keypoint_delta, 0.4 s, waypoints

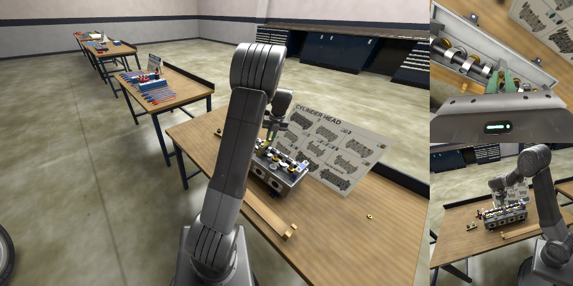R 283 504 611, 0 100 0, 97 0 -26, 13. Base. Camera 703, 0 66 75, 100 0 0

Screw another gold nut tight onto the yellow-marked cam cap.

R500500501485500502514500495 B500500500
